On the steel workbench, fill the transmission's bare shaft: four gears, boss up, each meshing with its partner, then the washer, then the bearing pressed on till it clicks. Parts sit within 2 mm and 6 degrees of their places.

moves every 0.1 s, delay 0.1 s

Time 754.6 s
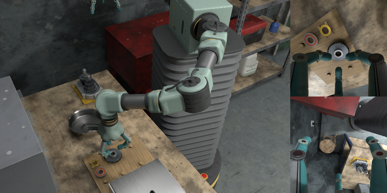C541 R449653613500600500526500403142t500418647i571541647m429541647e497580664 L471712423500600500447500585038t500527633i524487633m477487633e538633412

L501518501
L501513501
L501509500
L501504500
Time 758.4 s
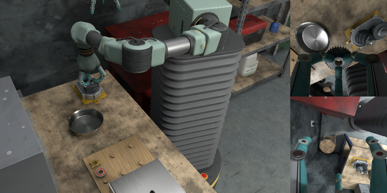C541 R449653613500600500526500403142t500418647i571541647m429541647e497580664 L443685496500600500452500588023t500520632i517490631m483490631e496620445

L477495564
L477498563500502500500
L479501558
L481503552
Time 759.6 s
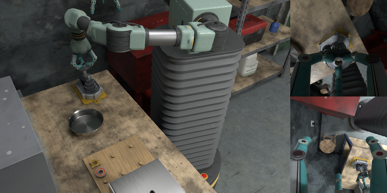C541 R449653613500600500526500403142t500418647i571541647m429541647e497580664 L430689530500600501454500589023t500520632i517490631m483490631e480624480

hold
L503498499
L503498498
hold
hold
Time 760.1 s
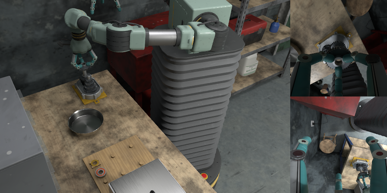C541 R449653613500600500526500403142t500418647i571541647m429541647e497580664 L430689530500600501454500589023t500520632i517490631m483490631e480624480

hold
L502501499
L501504499499499501500
L501507499
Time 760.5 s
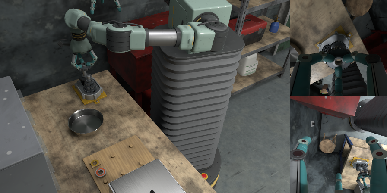C541 R449653613500600500526500403142t500418647i571541647m429541647e497580664 L430689530500600501454500589023t500520632i517490631m483490631e480624480

L501506499
L502506499
L502505499
L502506499
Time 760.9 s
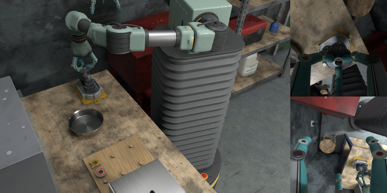C541 R449653613500600500526500403142t500418647i571541647m429541647e497580664 L430692530499600500454500589023t500520632i517490631m483490631e480625480

L502506499
L502509499
L502510499
L502511499
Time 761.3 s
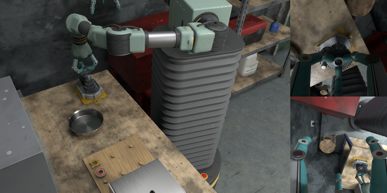C541 R449653613500600500526500403142t500418647i571541647m429541647e497580664 L430696530499600500454500589023t500520632i517490631m483490631e480627480

L502509499
L502508499
L502508500
hold
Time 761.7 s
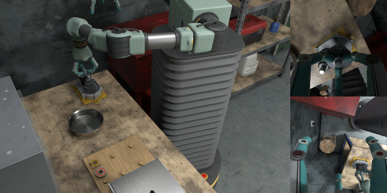C541 R449653613500600500526500403142t500418647i571541647m429541647e497580664 L430699530499600500454500589023t500520632i517491631m483490631e480630480

L502502500
L502499499
hold
L502499499500500499500
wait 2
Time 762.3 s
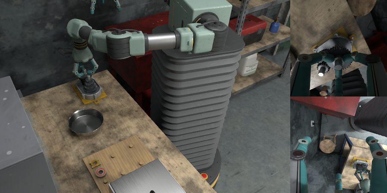C541 R449653613500600500526500403142t500418647i571541647m429541647e497580664 L430701530499600500454500589023t500520632i517490631m483490631e479631480

hold
Lt500490493i485508490m514509490
Lt500500501i499500500m501500500
L502498499t500502500i501499500m499499500
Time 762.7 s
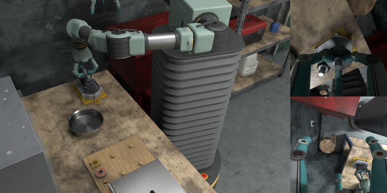C541 R449653613500600500526500403142t500418647i571541647m429541647e497580664 L430701530500600500454500589023t500520631i517490631m483490631e479631480

Lt500503500i502499500m498499500
L502497499t500504500i503498500m497498500
L502495499t500504500i503498500m497498500
L502485500
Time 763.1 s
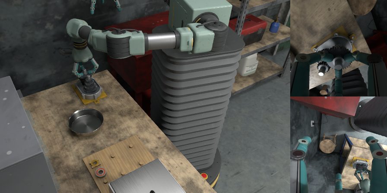C541 R449653613500600500526500403142t500418647i571541647m429541647e497580664 L430700530500600500454501589030t500523632i520489632m481489632e479631480

L502474498m498499500
L503461489
L506455477t500500501
L511462458t500500501
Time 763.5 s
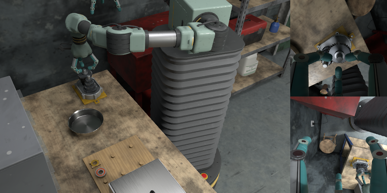C541 R449653613500600500526500403142t500418647i571541647m429541647e497580664 L430692528500600499453501589035t500526632i522488632m478487632e480626479

L515476443m499500501
L517492432500499500500
L518501428i501499501
L517507428500498500500e527507446
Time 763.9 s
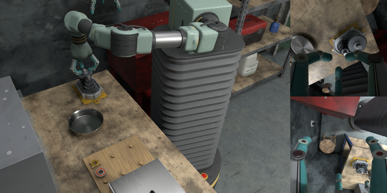C541 R449653613500600500526500403142t500418647i571541647m429541647e497580664 L434685510500600500453500588035t500526633i522488632m478487633e485619465

L518511429
L518515430
L517517430500499500500
L517518430500498500500
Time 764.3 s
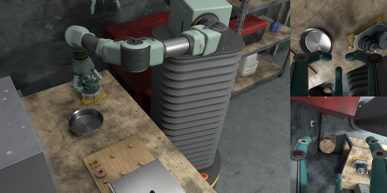C541 R449653613500600500526500403142t500418647i571541647m429541647e497580664 L439689487500600500452500588036t500526633i523487633m477487633e494621447

L517518430
L518518431
L518519431500499500500
L517518431
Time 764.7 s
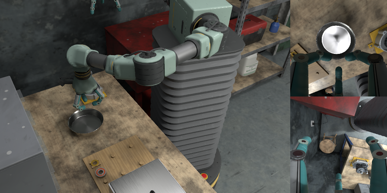C541 R449653613500600500526500403142t500418647i571541647m429541647e497580664 L443694467500600500450500587036t500526633i523487633m477487633e505625433

L517518430500498500500
L517518430
L517519431
L517518431499499500500
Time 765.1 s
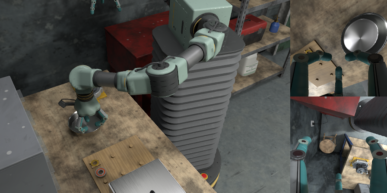C541 R449653613500600500526500403142t500418647i571541647m429541647e497580664 L449702441500600500449499586036t500526633i523487633m477487633e515628424

L516518433499498500500
L515516440
L513512451
L509507469
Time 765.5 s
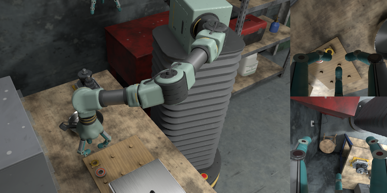C541 R449653613500600500526500403142t500418647i571541647m429541647e497580664 L453708420500600500447500585036t500526633i523487633m477487633e522632420

L505503484
hold
hold
L501498501
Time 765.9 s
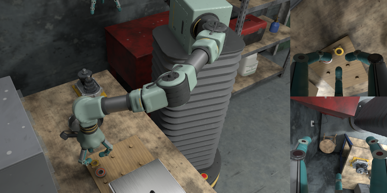C541 R449653613500600500526500403142t500418647i571541647m429541647e497580664 L455709414500600500447500585036t500526633i523487633m477487633e524633419

hold
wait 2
L500498502
hold
hold
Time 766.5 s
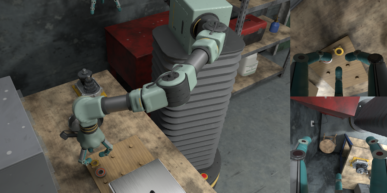C541 R449653613500600500526500403142t500418647i571541647m429541647e497580664 L455709414500600500447500585036t500526633i523487633m477487633e524633419

hold
hold
L502507500
L502515500
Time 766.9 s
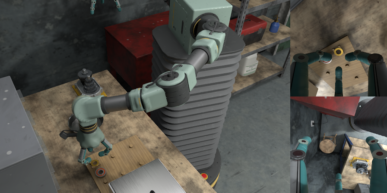C541 R449653613500600500526500403142t500418647i571541647m429541647e497580664 L454709414500600500447500585036t500526633i523487633m477487633e524633419

L502522501
L501522501
L501519501
L501516501
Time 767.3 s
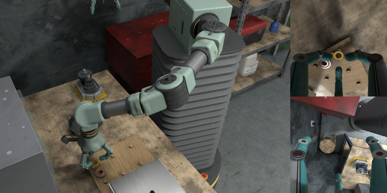C541 R449653613500600500526500403142t500418647i571541647m429541647e497580664 L455716414500600500447500585036t500526633i523487633m477487633e523636420

L501511501
L501508501
hold
hold
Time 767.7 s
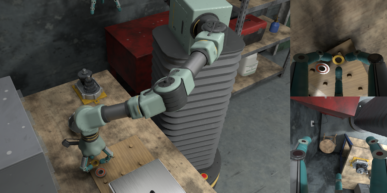C541 R449653613500600500526500403142t500418647i571541647m429541647e497580664 L455720414500600500447500585036t500526633i523487633m477487633e522639420

hold
hold
Lm500499500
L502500500
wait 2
Lt500495500i496503500m504502500
hold
Li496502500m504503500
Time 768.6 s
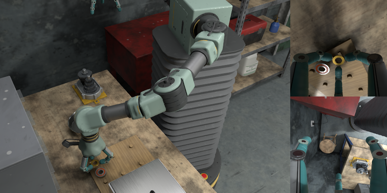C541 R449653613500600500526500403142t500418647i571541647m429541647e497580664 L455721414500600500447500585032t500523633i521488633m479488632e522639420

Lt500499500m501501500
Lt500496497i493504496m507504496
Lt500490493i485508490m514508490
Lt500486490i481511485m519511485
Lt500489493i484509489m516509489
hold
Lt500490494i485508490m515508490
Lt500491495i486508491m514508491
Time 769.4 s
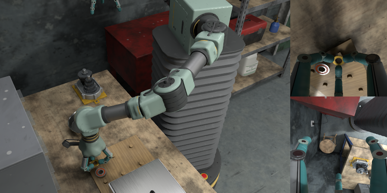C541 R449653613500600500526500403142t500418647i571541647m429541647e497580664 L455721414500600500447500585024t500520632i517490632m483490632e522640420

Lt500492495i487507491m513507491
Li488507492m512507492
Lt500493496m512506493
L501498501i489506493m511506493
L501494501t500494496
L501487501i490506493
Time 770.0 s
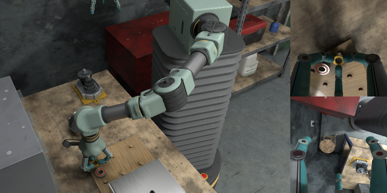C541 R449653613500600500526500403142t500418647i571541647m429541647e497580664 L455721414500600500447500585024t500520632i517490632m483490632e522639420

L501475501t500494497i490505494m510505494
L500464504
L498456514
L495453528i491505494
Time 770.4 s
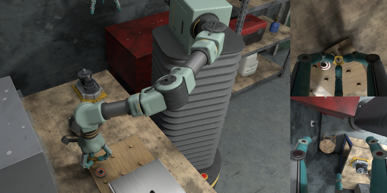C541 R449653613500600500526500403142t500418647i571541647m429541647e497580664 L455715414500600500447500585024t500520632i517490632m483490632e523636420

L492458543
L489466555t500495496m509505494
L487475563i491504495
L486481567m509504495
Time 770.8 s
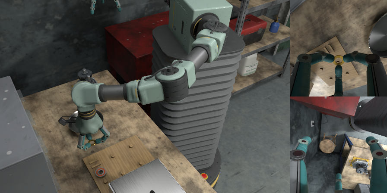C541 R449653613500600500526500403142t500418647i571541647m429541647e497580664 L452701426500600500447500585024t500520632i517490632m483490632e522628420

L486485568t500494497
L486486568i490505494m510505494
L486486568501499500500m510505493
L486486568
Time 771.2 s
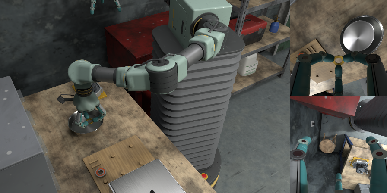C541 R449653613500600500526500403142t500418647i571541647m429541647e497580664 L447696448500600499447501585024t500520632i517490632m483490632e514625426

L487486568m510505494
L487486568
L486486568
L486486568
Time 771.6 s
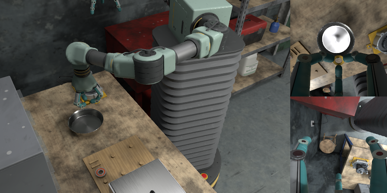C541 R449653613500600500526500403142t500418647i571541647m429541647e497580664 L442692470500600500447500585024t500520632i517490632m483490632e503623435

L486487568
L486489568i491504494m509504494
L486492568
L487495568
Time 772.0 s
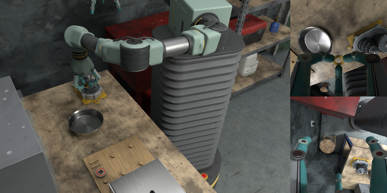C541 R449653613500600500526500403142t500418647i571541647m429541647e497580664 L437688493500600500447500585024t500520632i517490632m483490632e493621449

L487498567
L487500566
L488502560
L490505551
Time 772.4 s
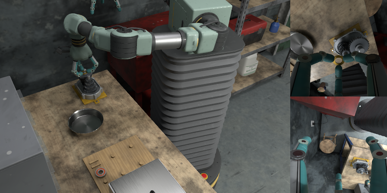C541 R449653613500600500526500403142t500418647i571541647m429541647e497580664 L433687515500600500447500585024t500520632i517490632m483490632e484621467

L494510535
L498514520
L500511507
hold
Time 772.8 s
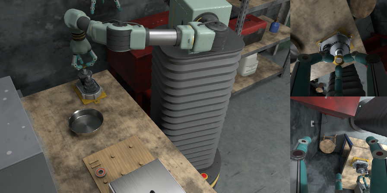C541 R449653614500600500526500403142t500418647i571541647m429541647e497580664 L430690530500600500447500585024t500520632i517490632m483490632e480624480

L501501499
hold
hold
hold
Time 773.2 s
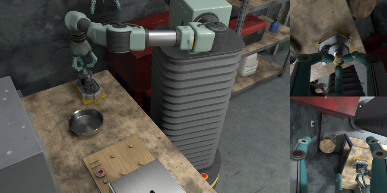C541 R449653613500600500526500403142t500418647i571541647m429541647e497580664 L429692530500600500447500585024t500520632i517490632m483490632e480625481

hold
hold
L502498497
hold
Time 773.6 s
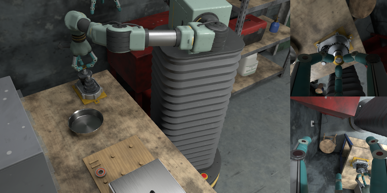C541 R449653613500600500526500403142t500418647i571541647m429541647e497580664 L429692530500600500447500585024t500520632i517490632m483490632e480625481

hold
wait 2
L503502500
L503505500
L503508499
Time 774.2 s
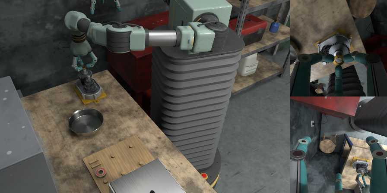C541 R449653613500600500526500403142t500418647i571541647m429541647e497580664 L429692530500600500447500585024t500520632i517490632m483490632e480625480

L502507499
L502507499
L502506499
L502507499
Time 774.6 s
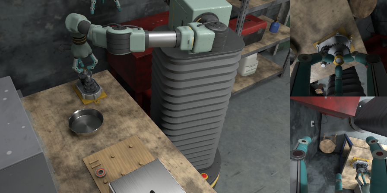C541 R449653613500600500526500403142t500418647i571541647m429541647e497580664 L430695530500600500447500585024t500520632i517490632m483490632e480627480

L502507499
L502507499
L502506499
hold
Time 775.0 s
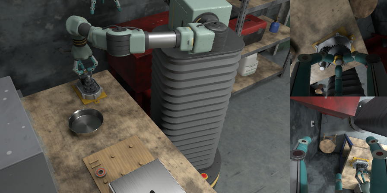C541 R449653613500600500526500403142t500418647i571541647m429541647e497580664 L430697530500600500447500585024t500520632i517490632m483490632e480628480

hold
hold
Lt500496498i493503496m507503496
L502498500t500499499i497501499m502501499
Lt500501500i501500500m499500500
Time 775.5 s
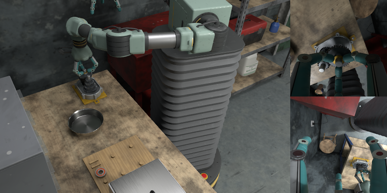C541 R449653613500600500526500403142t500418647i571541647m429541647e497580664 L430698530500600500447500585024t500520632i517490632m483490632e480629480

L502497500t500502500i502499500m498499500
L502496499t500504500i503498500m497498500
L501494499t500507500i506496500m494496500
L501486499t500510501i509495501m491495501e500496502
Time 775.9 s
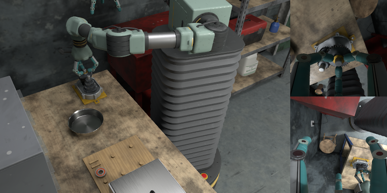C541 R449653613500600500526500403142t500418647i571541647m429541647e497580664 L430698530500600500447500585029t500523632i519489632m481489632e480629480

L502475497500501500500e500489501
L505465485500503500500t500505500i505497500e504480489
L509462470500506500500m498498500e508475476
L514470452500508500500i501499500m499499500e514480459
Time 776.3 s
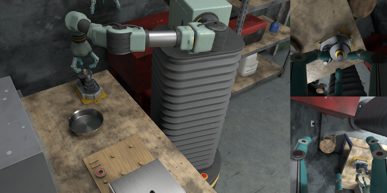C541 R449653613500600500526500403142t500418647i571541647m429541647e497580664 L430690528500600500448500586047t500532633i527485633m473485633e480625479

L518483440500509500500e519487449
L519495433500510500500e522495446
L520502430500510500500e525499446
L519507430500510500500e527505448
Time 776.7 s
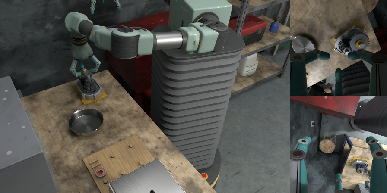C541 R449653613500600500526500403142t500418647i571541647m429541647e497580664 L435685509500600500458500591048t500532632i528484633m472484633e486619463

L520510431500509500500
L520513432500509499500
L520514432500510499500
L520515432500510500500
